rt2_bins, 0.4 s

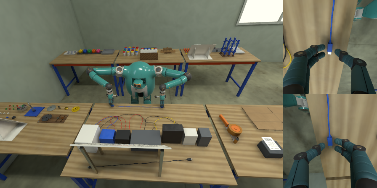R 301 -312 912, 1 -3 -100, 100 -4 1, 23, tips 0 -21 146, 12 19 146, -12 20 147. L 314 267 909, 2 2 -100, -100 1 -2, 24, tips 0 21 145, 12 -20 146, -12 -20 147. Base. Camera 1433 144 1966, -78 -7 -63, -6 100 -4

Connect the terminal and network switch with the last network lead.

0 128 128 127 128 128 128 208 128 128 128 128 128 128 128 128 128 128 128 128 128 128 128 207 128 128 128 128 128 128 128 128 128 128 128 128
